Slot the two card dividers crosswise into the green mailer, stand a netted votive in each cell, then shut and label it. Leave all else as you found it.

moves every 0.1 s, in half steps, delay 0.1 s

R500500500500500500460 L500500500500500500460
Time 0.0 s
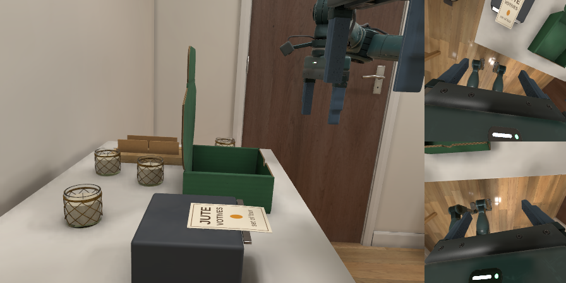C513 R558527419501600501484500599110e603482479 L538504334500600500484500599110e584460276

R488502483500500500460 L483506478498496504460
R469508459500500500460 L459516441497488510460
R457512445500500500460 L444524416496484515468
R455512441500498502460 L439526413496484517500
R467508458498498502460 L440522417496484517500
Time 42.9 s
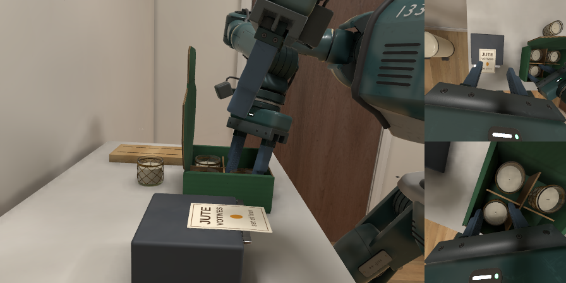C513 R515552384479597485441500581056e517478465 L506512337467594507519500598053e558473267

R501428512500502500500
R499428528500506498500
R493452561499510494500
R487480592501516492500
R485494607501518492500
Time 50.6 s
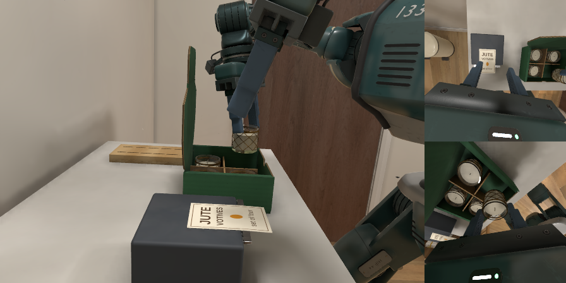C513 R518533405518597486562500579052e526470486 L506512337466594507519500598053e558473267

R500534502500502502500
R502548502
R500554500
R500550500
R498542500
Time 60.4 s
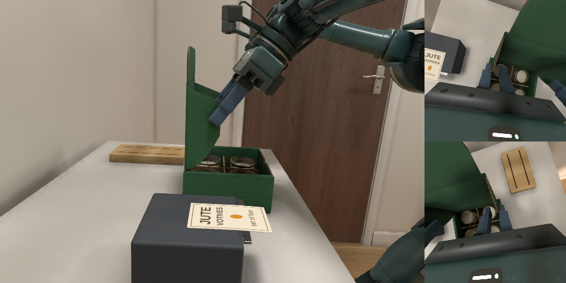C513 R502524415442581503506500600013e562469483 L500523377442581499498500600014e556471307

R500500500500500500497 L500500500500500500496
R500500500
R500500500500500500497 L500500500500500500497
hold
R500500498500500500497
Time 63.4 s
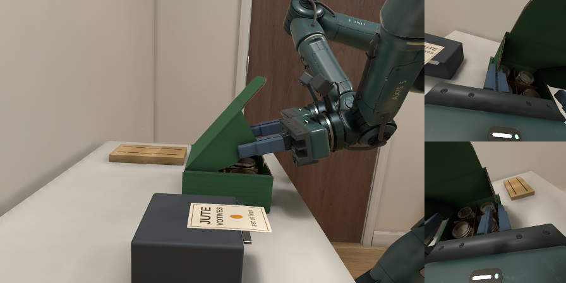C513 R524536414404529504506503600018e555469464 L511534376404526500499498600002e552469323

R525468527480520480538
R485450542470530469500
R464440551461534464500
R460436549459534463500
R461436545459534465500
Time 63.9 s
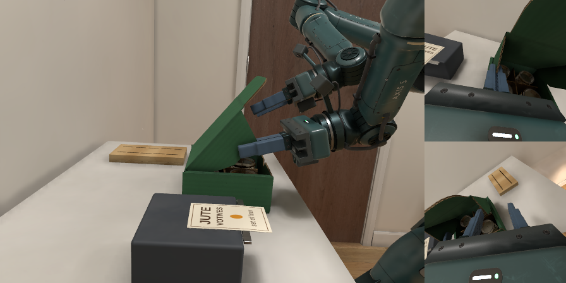C513 R523524424417554515532523592056e563462481 L511534376404527500499498600002e552469323

R463438541462532466500
R462440533462532466500
R461438525461532464500
R460440499459534463500
R459446461457538459500
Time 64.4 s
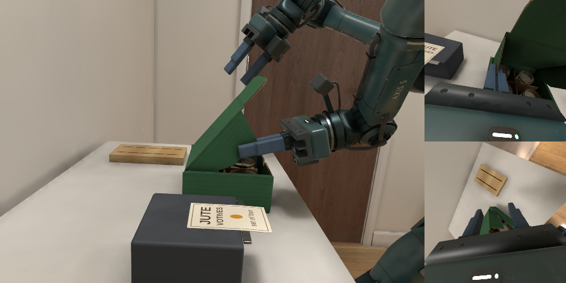C513 R511507433445583512568536564056e574459495 L511534376404527500499498600002e552469323

R466462432457538459500
R481484422461534462500
R492502416461532464500
R497510406461534464500
R498514398459536465500
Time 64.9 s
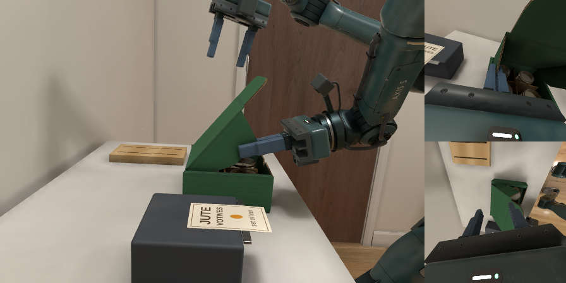C513 R505501412481598489595521524056e563459479 L511534376404527500499498600002e552469323

R499516393459536463500
R498512420468528472500
R499506462484514488500
hold
hold
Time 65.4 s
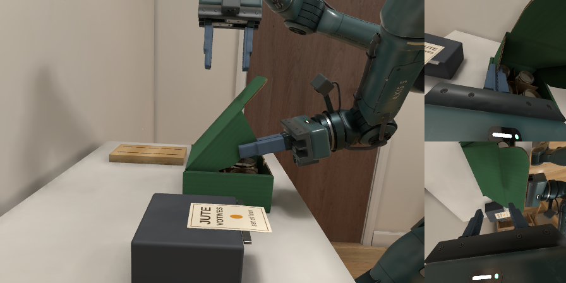C513 R505504393499594466600499497056e557466465 L511534376404527500499498600002e552469323

hold
hold
R498500500
R496500500
hold
hold
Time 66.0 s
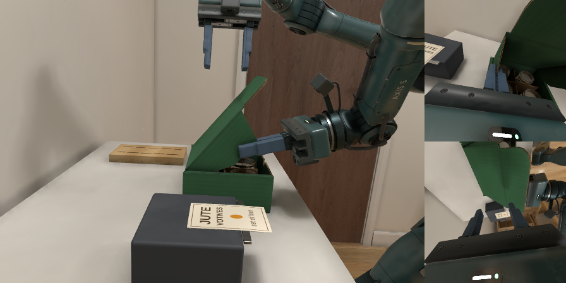C513 R505504393499594466600500497056e557466466 L511534376404527500499498600002e552469323

hold
R525518505500498498500
R547536508500498496500e507508541
R541538507499498492500
R527532503499500490500
R516538500501500488500
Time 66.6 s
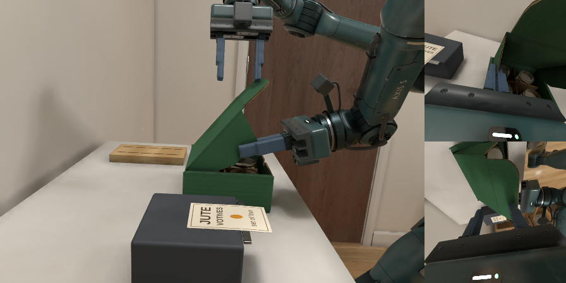C513 R512509394502594465600497498056e558468472 L511534376404527500499498600002e552469323

R510544501501500488500 L498500500
R502544502500500486500
R496542500501500488500 L498500500
R492536501501500494500
R490530501500500502494
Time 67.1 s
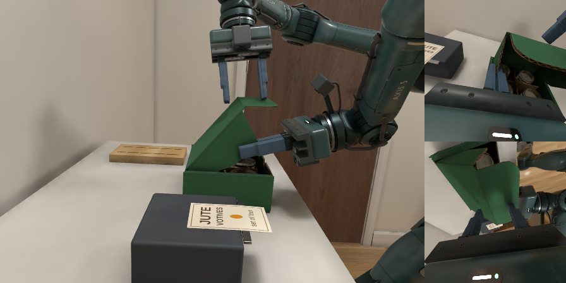C513 R515518394514593465599484498056e556474471 L511535376404527500499498600002e552469323

R490520501500500514500
R490514501501500526489
R490510501502500530500
R492510501501500528494
R492510501501500526500
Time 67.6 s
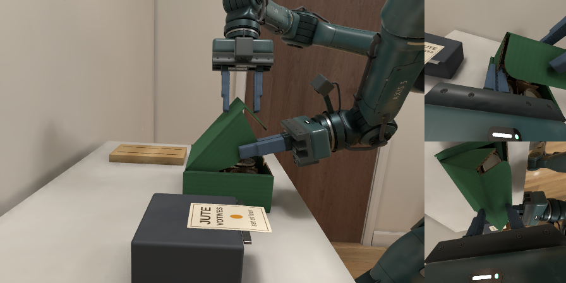C513 R513523394501594465600499499045e557475475 L511535376404527500499498600002e552469323

R492508501501500524500
R494506501502500516500
hold
R496504500500500502500
hold
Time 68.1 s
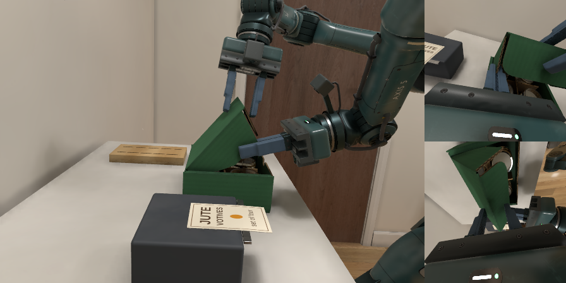C513 R513523394486593466599515499040e559473478 L511535376404527500499498600002e552469323

L500500500500500498512
hold
hold
R496504500
L506502499
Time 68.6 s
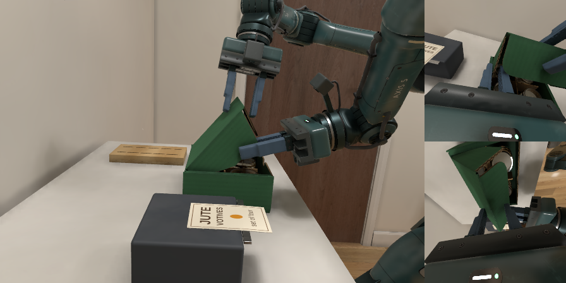C513 R513524394485593465599515499040e559473479 L511535376404528500499498600014e552468323

L544504497
L582504494502498500524
L580502482507494495500
R498506500500500504500 L558502465515490490500
R504514502502502514500 L525502439526482481500
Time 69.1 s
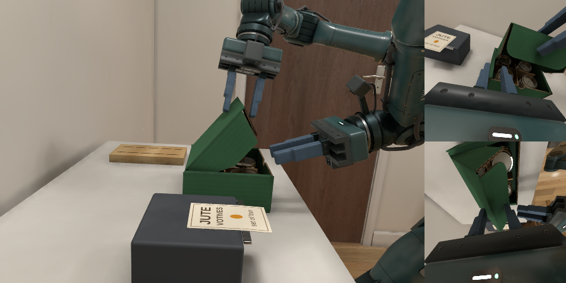C513 R513524394485593465599515499040e559473479 L526535373405530498496494600028e552471324

R512522503503502524500e513488523 L496500418537474473500
R516528502502500530500 L485498411541470471500
R516530500502500530500 L485498411541470471500
R514530500502500530500 L488500413541472471500
R512530501502500530500 L488500413541472471500e602516377
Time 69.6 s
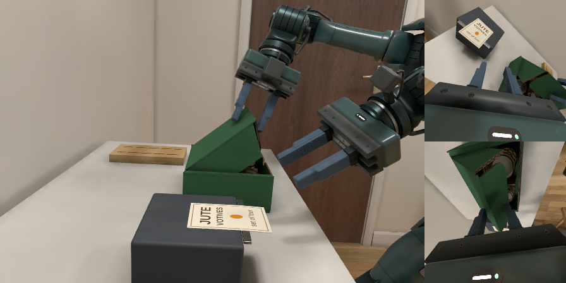C513 R517530394461586466591541499040e562472484 L525535349419558491464462585038e569469286

R512530501502500530500 L488498413541472471500e608532394
R510532501501500528500 L487496421539474471500
R510532501501500526500 L492498453524484483500
R508530501501500522500 L498500484507494495500
R504518502499500512500
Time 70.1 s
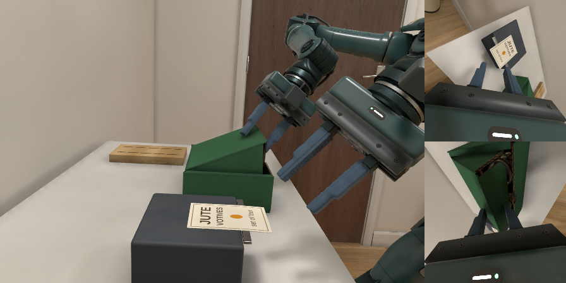C513 R521538394440573466578563499040e561477485 L523535333433574496442451565038e589475269

hold
hold
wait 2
L498500500
L498502498
hold
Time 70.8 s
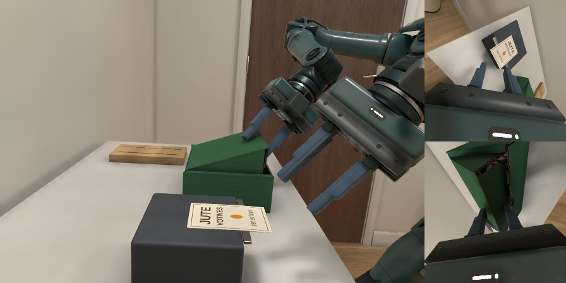C513 R521539394439572466577564499040e561478485 L523535333433574496442451565038e589475269

hold
hold
R502506504502498486509
R507510507502494469518e507476505
R511516507502496464500e504480500
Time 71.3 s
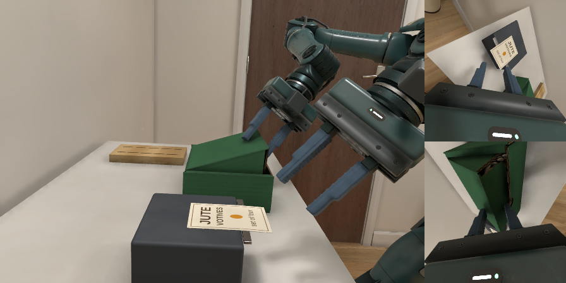C513 R522539394445576466581558500045e561477485 L523535333433574496442451565038e589475269

R512518503500500464517e500490496
R518520498500500466500
R516522498500500470500
R514526498499500476500
R508522499498500484500
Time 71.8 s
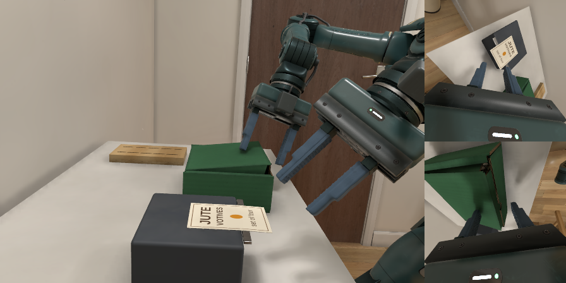C513 R526545395473590466596529501067e561476484 L523535333433574496442451565038e589475269

R504520500499498492500
R500516500
R500510500502500498500
hold
L498500500
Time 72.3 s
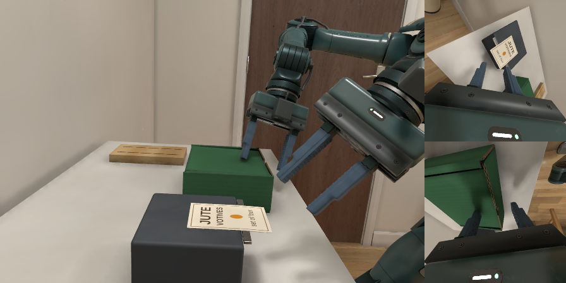C513 R526548395476591466597526502067e560478484 L523535333433574496442451565038e589475269

hold
R500500500 L498500500502498500500
R501466506502498498500 L498500500515488506500
R500428518504496498500 L496500500530478513500
R500428550514490498500 L496498498536472516500
R500452585524482495500e531464537 L496498498536472516500
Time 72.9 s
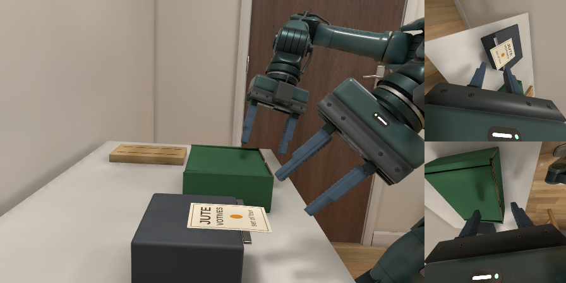C513 R526538398478592468597525505066e562474486 L522535333429570499439438549038e591477267

R500466603528480495500e533472538 L496498500536472516500
R499470609530478494500e535478542 L496498498536472516500
R499472609530478494500e533482536 L496498498536474516500
R497470611530478494500e532482532 L496498498534476516500
R497470611532478494500 L498498498521484510500
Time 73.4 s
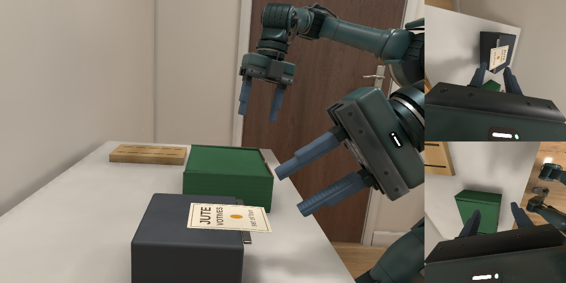C513 R526529427487599489594516530066e571467496 L521534332419558501442419508038e594483265

R497470611532478494500
R497470611532478494500
R496470605530480494500
R498482565518488496500
R499494522508496499500
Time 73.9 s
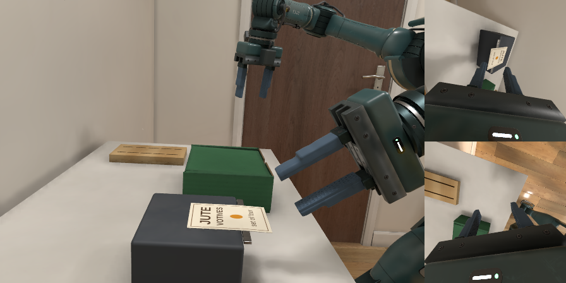C513 R525520455492599513586501550066e579464504 L521534332417556500444417500038e594484265

hold
hold
hold
L482516500
L464532500
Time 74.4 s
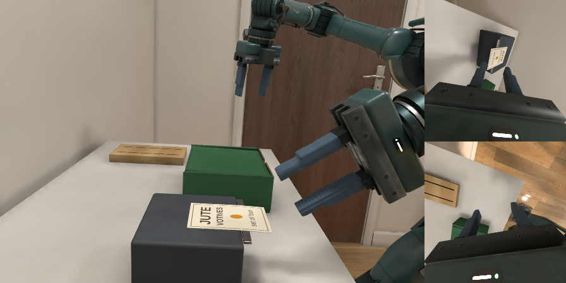C513 R525520456492598515586499551066e580464505 L520534332417556500444417501038e594484265

L460534501
L466526502500500500462
R500500500 L480512500
L492502499
L498498500
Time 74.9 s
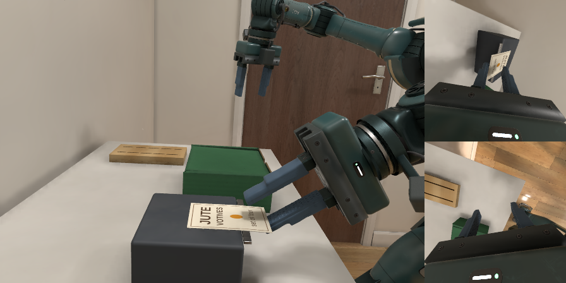C513 R525520456492598515586499551066e580464505 L512541332417556500444417501025e588486268

L496496500
hold
hold
hold
L492494501
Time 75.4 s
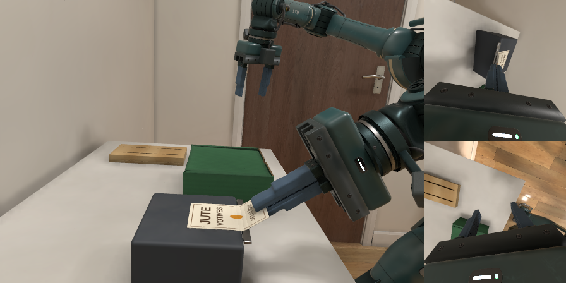C513 R525520456491598515586500551066e580464505 L512539332417555500445417500000e588486268

L488480501
L484448504e502474500
L486430514e495466507
L496448551500500502500e461470527
L503478588e422478556
